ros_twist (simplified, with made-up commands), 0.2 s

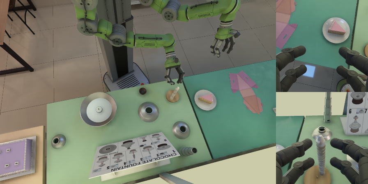R 518 77 978, 85 -31 -43, -34 -94 0, 28, tips 18 -23 146, 18 22 146, -18 22 146, -18 -22 146. L 538 381 1083, 49 -9 -87, -17 -99 0, 53, tips 18 35 147, 18 -34 147, -18 -34 147, -18 34 146. Base. Camera 745 -378 1820, -32 24 -92, 55 84 3

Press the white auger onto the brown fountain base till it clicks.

right_twist: {linear: {x: 0.030, y: -0.005, z: -0.032}, angular: {x: -0.25, y: -0.68, z: -0.01}}
right_gripper: {position: 0.033}
right_thumb: {thumb_x: 0.000, thumb_y: -0.005, thumb_z: 0.005}
right_index: {index_x: 0.000, index_y: 0.013, index_z: 0.005}
right_middle: {middle_x: 0.000, middle_y: 0.013, middle_z: 0.005}
right_ring: {ring_x: 0.000, ring_y: -0.013, ring_z: 0.005}
left_twist: {linear: {x: 0.000, y: 0.000, z: 0.000}, angular: {x: 0.00, y: 0.00, z: 0.00}}
left_gripper: {position: 0.053}
left_thumb: {thumb_x: 0.000, thumb_y: 0.000, thumb_z: 0.000}
left_index: {index_x: 0.000, index_y: 0.000, index_z: 0.000}
left_middle: {middle_x: 0.000, middle_y: 0.000, middle_z: 0.000}
left_ring: {ring_x: 0.000, ring_y: 0.000, ring_z: 0.000}
cmd_vel: {linear: {x: 0.000, y: 0.000}, angular: {z: 0.00}}
